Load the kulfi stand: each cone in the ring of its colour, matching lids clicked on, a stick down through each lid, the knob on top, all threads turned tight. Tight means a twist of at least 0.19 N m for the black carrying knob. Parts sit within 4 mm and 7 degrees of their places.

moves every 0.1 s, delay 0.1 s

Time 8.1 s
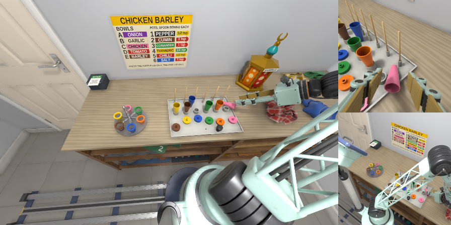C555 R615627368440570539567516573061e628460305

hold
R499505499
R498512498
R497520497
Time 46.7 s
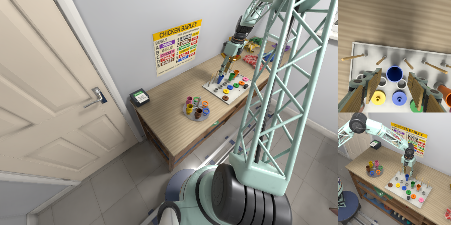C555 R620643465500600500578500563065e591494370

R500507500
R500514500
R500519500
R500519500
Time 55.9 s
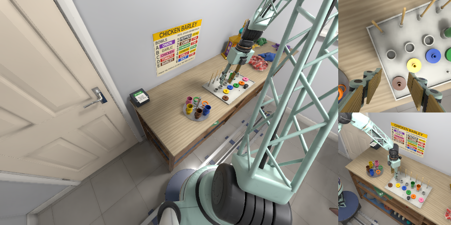C555 R616640431499600498599502517064e588472351

R535503545502508498500
R535503545502509498500
R535503544502509499500
R535504543502509499500
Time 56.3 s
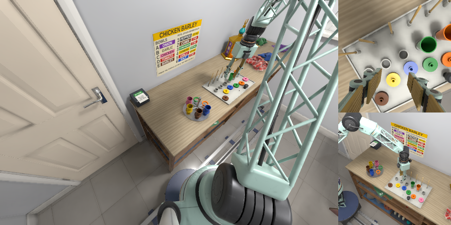C555 R630640450499600498600501504064e596485361

R533505541503508498500
R527505536503507498500
R522505528502506498500
R515505520502504499500
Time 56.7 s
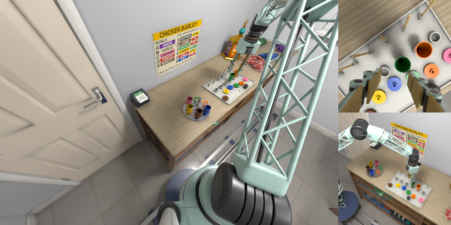C555 R643642466499600498600501492064e604500370

R509505513502503499500
R504503506
hold
hold
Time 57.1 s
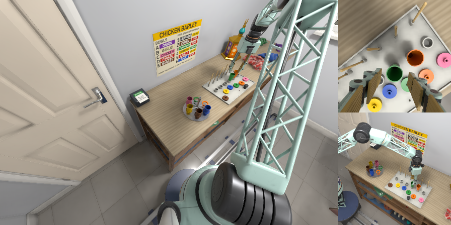C555 R647643471499600499599500489064e606507374

hold
R500507500
R501514500
R501519500
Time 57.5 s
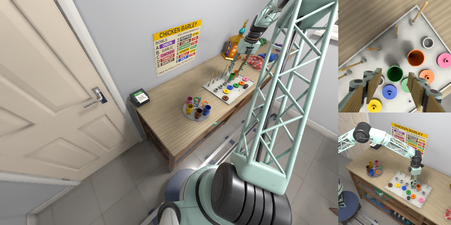C555 R647645471500600500599500489064e606506374

R500519500
R499515500
R500510500
R500504500
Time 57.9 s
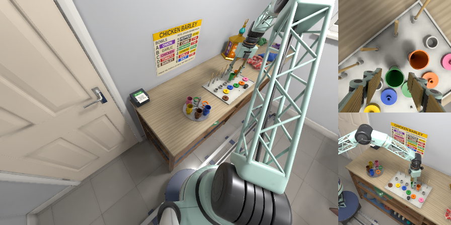C555 R647652471500600500599500489064e607510376

hold
hold
R500499499500500500475
hold
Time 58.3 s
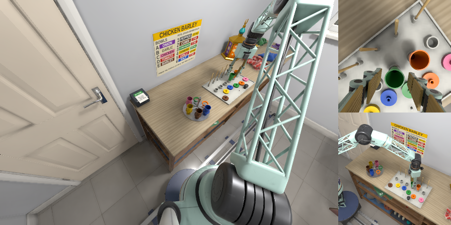C555 R647653471500600500599500489064e607511376

R500500500
hold
hold
hold
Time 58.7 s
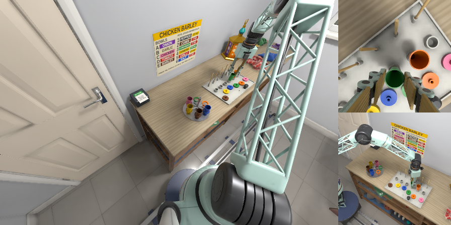C555 R647653471500600500599500489043e607510376

hold
R500500500500500500493
R500500500500500500504
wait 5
R500491500
R499481499
R491472493
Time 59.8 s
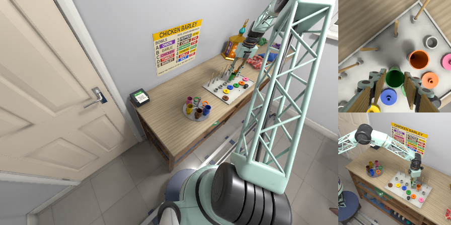C555 R647652471500600500599500489043e607510376

R482471486
R469476477
R460483469
R455490466
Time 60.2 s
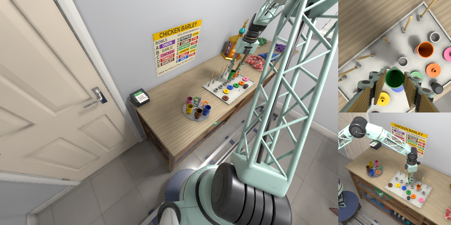C555 R639640465500600501599500489043e601497369

R454491466
R454493466
R454495465
R454497465
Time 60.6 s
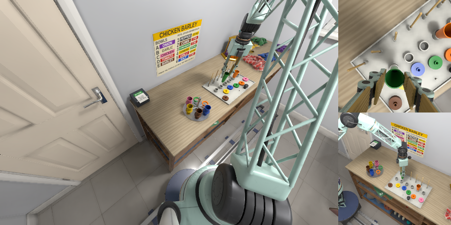C555 R618636449501600502599499489043e590481359

R454497465
R455497466
R454497466
R454497466
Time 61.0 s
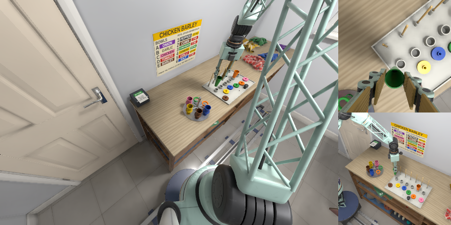C555 R598635434501600502599499489043e579470351

R454498465
R454498465
R454499466
R455499466
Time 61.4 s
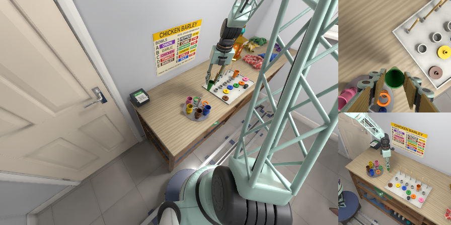C555 R578634419501600501599499489043e568461342

R457500468
R463501473
R470502478
R480503485
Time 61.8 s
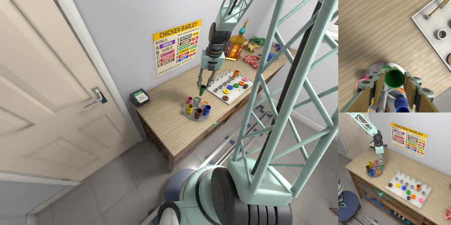C555 R563634407502600501599498489043e558455335

R488503491
R494503497
R498501500
hold
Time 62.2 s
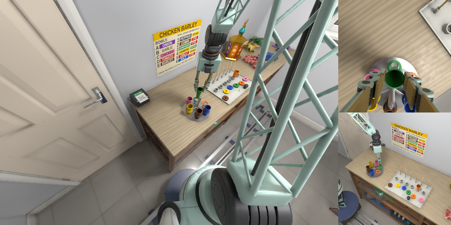C555 R557635402500600500599500489043e555454333

hold
R499509500
R499518501
R500527501
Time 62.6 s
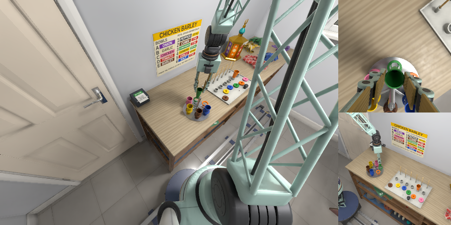C555 R557637402500600500599500489043e555455335

R500530500
R500526501
R500519500
R500512500
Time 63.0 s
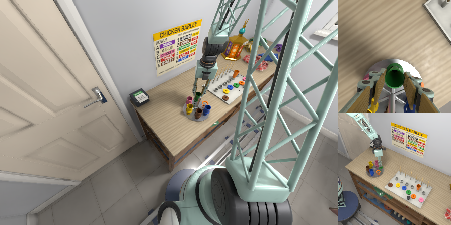C555 R557649403500600499599500489043e555462343

R500510499
hold
R500501500
hold
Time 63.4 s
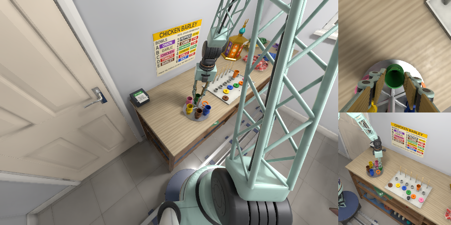C555 R557652402500600500599500489043e555464346

hold
R500500500500500500514
hold
hold
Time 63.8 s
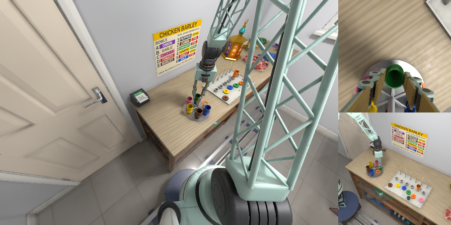C555 R557652403500600500599500489043e555464346

hold
hold
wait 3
R500492500
R501483501500499500500
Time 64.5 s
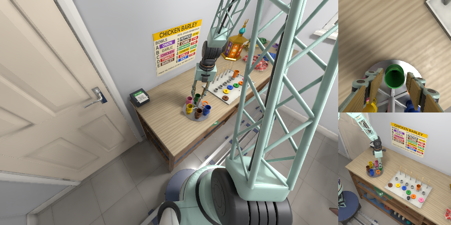C555 R557652402500600500599500489057e555464346

R509477507500497500500
R520478515500495500500
R532483524500493500500
R540489530500491500507
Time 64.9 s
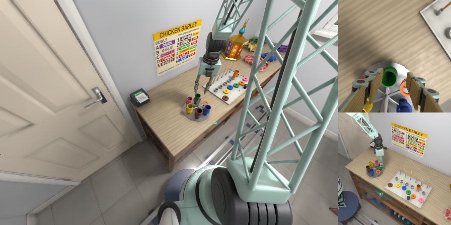C555 R562643407500600500600500494057e557460341

R543495533500491500500
R544497533500491499500
R544498533501491499500
R543499534501491499500
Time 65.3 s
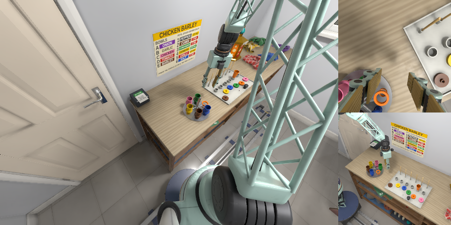C555 R578640419499600499600501506064e568464346

R544500533501491498500
R544500533501491498500
R544501534502491498500
R544501534502491499500
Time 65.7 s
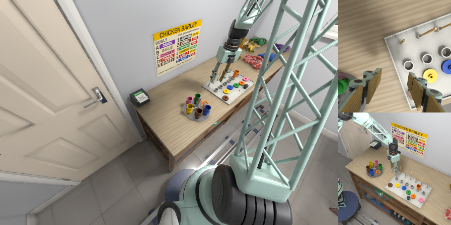C555 R599639435499600499598501521064e578472353

R543502533502491499500
R544502533501491498500
R543502533502491498500
R543502534502491498500
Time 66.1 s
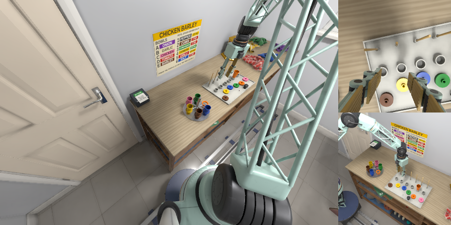C555 R617639449499600498594502535064e589482360

R544502533502490499500
R544503534502491499500
R544503534502491498500
R543504533502491498500
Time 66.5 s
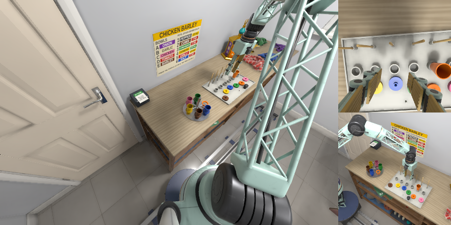C555 R636640464499600499588502547064e599495368

R541504532502491498500
R540504531502492499500
R533505527502493499500
R526505521502494498500
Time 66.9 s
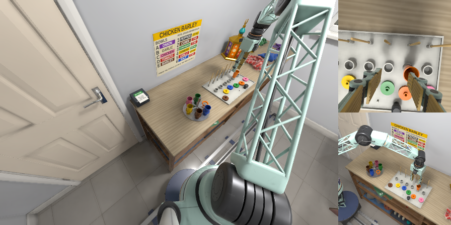C555 R653641477498600499581502558064e609512376

R518505514502496498500
R511505509
R505504505502499499500
hold
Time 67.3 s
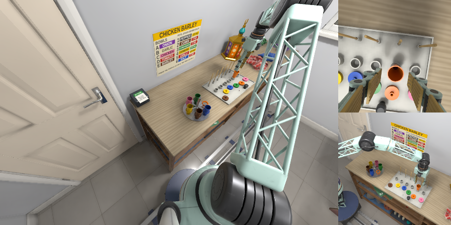C555 R660643482499600499578501562064e614522380

R500499500501500499500
hold
R500502500
R500507500
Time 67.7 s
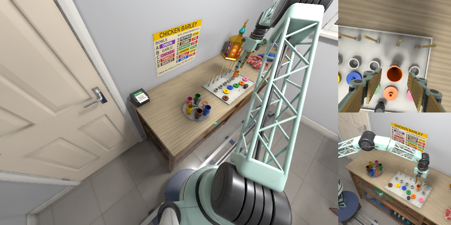C555 R660643482500600500578500563064e614522380

R500513500
R500519500
R501519500
R500515500
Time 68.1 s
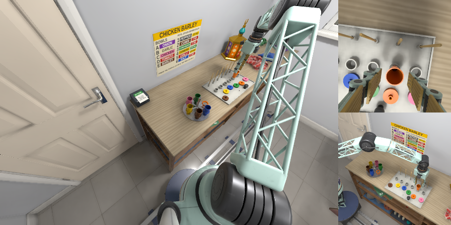C555 R660648482500600500578500563064e614524381

R500510500
hold
R500502500
hold
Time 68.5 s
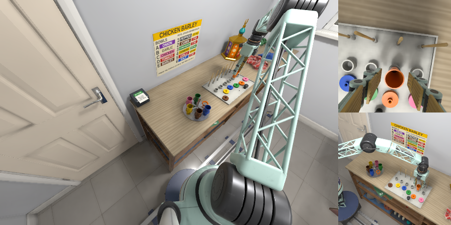C555 R660653482500600500578500563064e614526381

R500500500500500500475
hold
hold
hold
hold
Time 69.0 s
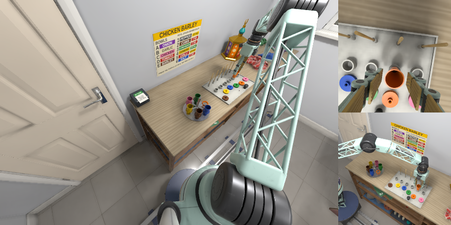C555 R660653482500600500578500563052e614526382

hold
hold
R500500500500500500493
R500500500500500500504
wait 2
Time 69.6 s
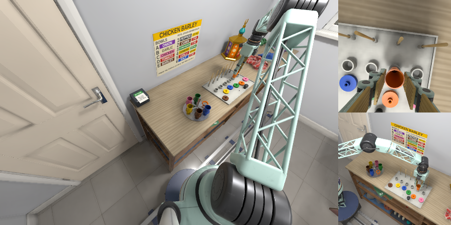C555 R660653482500600500578500563043e614526382

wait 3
R500491500
R499481499
R492472492500499500500
R483471483
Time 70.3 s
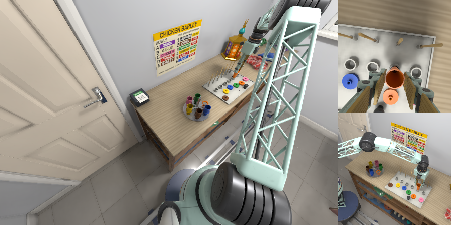C555 R660647482500600501578500563043e614524381

R472475472499498500500
R464483463499497500500
R460490459498496501500
R460491459498496501500
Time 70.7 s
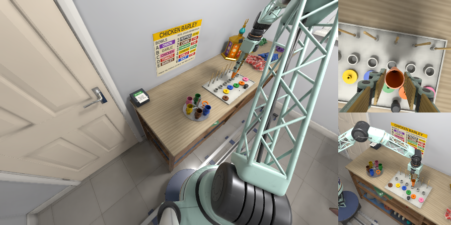C555 R649639471501600502576498565043e607504372

R460493460497497501500
R460495459497497502500
R459495459497496502500
R459496459498496502500
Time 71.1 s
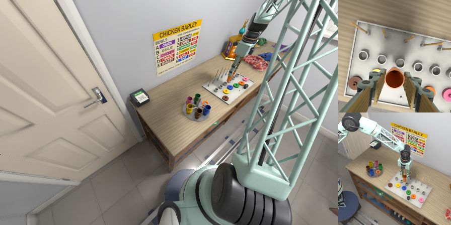C555 R630636451501600502572498569043e596485361

R459497459498497501500
R460497459497497501500
R460498460497496501500
R460498460497496502500
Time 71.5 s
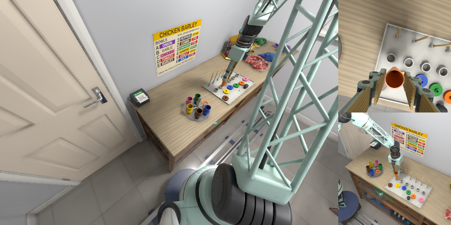C555 R613635433502600502568497573043e587471350

R459498459498497502500
R460498459498497502500
R459498459498497501500
R460499460498496501500
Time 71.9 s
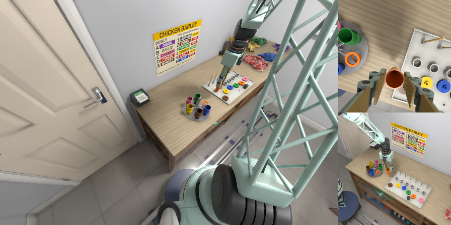C555 R595634416501600502565498576043e577461340

R460499460498496501500
R462499462498497502500
R468500468497498502500
R474502474497498502500
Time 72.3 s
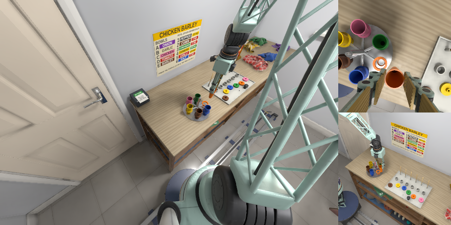C555 R581634401502600502561497579043e567453330

R482503483498498502500
R489503490
R496503496
R499502499
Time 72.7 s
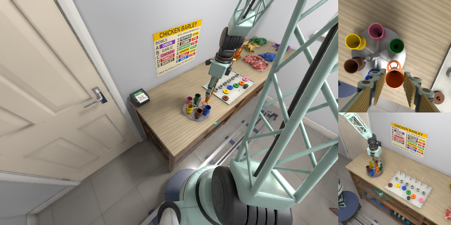C555 R572634392500600501559499581043e563451327

hold
hold
R500509501
R499518501
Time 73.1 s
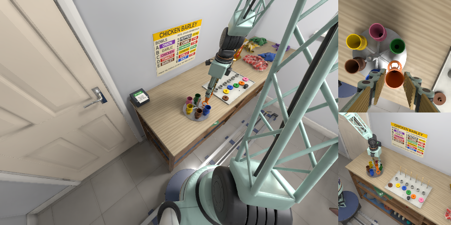C555 R572635392500600500559500581043e564451327

R499527502
R500529500
R500526500
R500520500
